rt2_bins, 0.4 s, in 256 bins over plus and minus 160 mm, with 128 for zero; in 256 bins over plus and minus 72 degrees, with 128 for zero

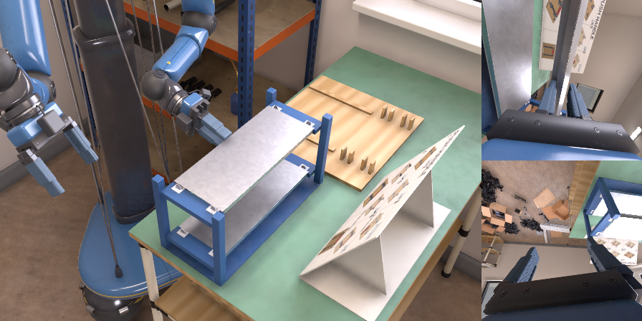R 606 -261 365, 51 31 -80, -64 76 -11, 94. L 484 102 209, 88 39 -26, 24 11 97, 25. Camera 1384 -329 1070, -64 34 -68, 46 89 1

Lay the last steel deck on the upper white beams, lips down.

0 128 128 128 128 128 128 0 119 124 125 127 131 128 189
